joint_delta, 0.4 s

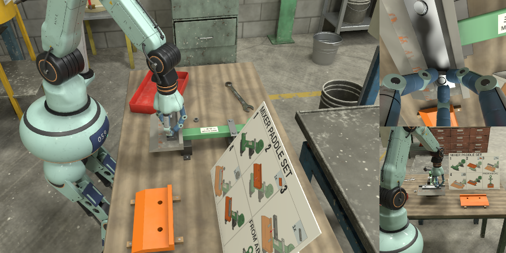R joints 14 14 117 4 42 9, 393 -98 120, 0 1 -100, 90 -44 0, 14, tips 0 -16 146, 11 7 146, -13 9 146. Torso joints 274. Base. Camera 683 -880 783, -22 75 -62, 97 24 -4

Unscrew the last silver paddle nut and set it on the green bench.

R499497504493498016487t500511495i484490490m514490491 B500500500
